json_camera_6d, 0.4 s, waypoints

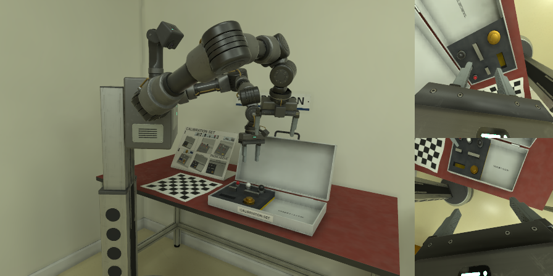R 233 -21 972, -1 86 51, 100 4 -5, 110. L 198 96 1278, -3 98 18, -94 3 -33, 52. Base. Camera 553, 3 -98 -19
{"right": {"position": [0.233, -0.021, 0.972], "rotation": [0.067, -0.507, 0.860, 0.998, 0.045, -0.051], "gripper": 0.110}, "left": {"position": [0.198, 0.096, 1.278], "rotation": [0.331, 0.174, -0.928, -0.943, 0.034, -0.330], "gripper": 0.052}, "base": [0.000, 0.000, 0.000]}

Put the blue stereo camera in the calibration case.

{"right": {"position": [0.233, -0.022, 0.972], "rotation": [0.067, -0.506, 0.860, 0.998, 0.045, -0.051], "gripper": 0.110}, "left": {"position": [0.211, -0.025, 1.380], "rotation": [0.371, 0.171, -0.913, -0.928, 0.032, -0.371], "gripper": 0.052}, "base": [0.000, 0.000, 0.000]}
